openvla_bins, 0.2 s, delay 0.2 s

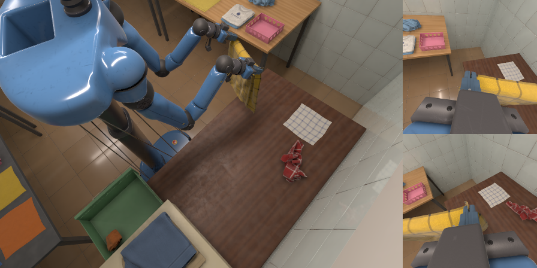R 275 -306 992, 80 -7 59, 38 82 -42, 2. L 174 -517 1100, 80 -7 60, 39 82 -42, 2. Base. Camera 1232, -8 -42 -90

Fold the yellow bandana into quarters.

128 128 128 128 128 128 8 128 128 128 128 128 128 14 126 126 134
